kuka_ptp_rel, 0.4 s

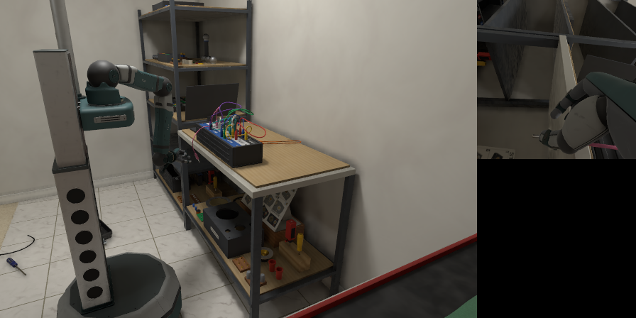R joints -39 97 98 -95 -51, 460 300 712, 86 9 -51, 14 91 39, 12, tips 15 28 124, 15 65 125, 7 43 75. Torso joints 734. Base. Camera 2 -1338 1339, 40 85 -35, 91 -42 0

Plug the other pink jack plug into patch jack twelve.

PTP_REL {A1 0.79, A2 -4.08, A3 4.20, A4 -0.47, A5 0.33}
GRIP(11.8)
